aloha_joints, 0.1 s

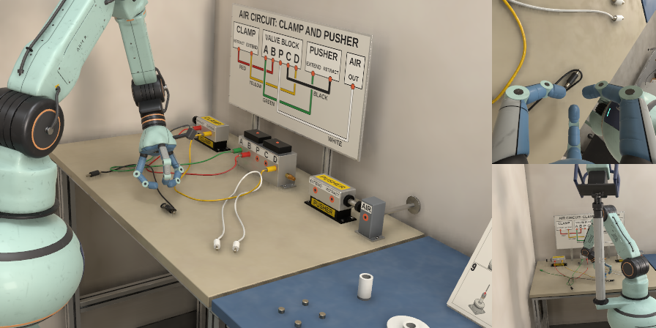R joints -32 32 116 -35 58 -139, 327 90 53, -11 -58 -81, -93 -22 29, 28, tips 0 -22 133, 19 11 133, -19 11 133. Torso joints 278. Base. Camera -372 -1275 671, 53 78 -34, 83 -55 4
[-0.552, 0.560, 2.021, -0.614, 1.012, -2.418, 0.20, 0.000, -0.022, 0.133, 0.019, 0.011, 0.133, -0.019, 0.011, 0.133, 0.278, 0.000, 0.000, 0.000]

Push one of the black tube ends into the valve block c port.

[-0.555, 0.566, 2.011, -0.616, 1.015, -2.423, 0.20, 0.000, -0.022, 0.133, 0.020, 0.011, 0.133, -0.020, 0.011, 0.133, 0.278, 0.000, 0.000, 0.000]
